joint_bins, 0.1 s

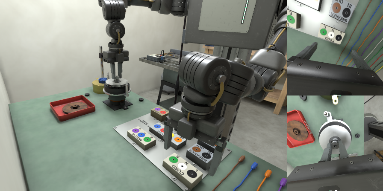R joints 97 49 -114 116 -72 -3 75, 451 -339 1008, 0 0 -100, -98 18 0, 23. L joints 43 -9 0 67 -20 -111 24, 640 153 959, 0 0 -100, 0 100 0, 110. Torso joints 861. Base. Camera 956 277 1253, -69 -60 -40, -67 74 3

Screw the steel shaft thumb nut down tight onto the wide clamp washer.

129 128 127 128 129 128 174 0 128 128 128 128 128 128 128 255 128 128 128 128
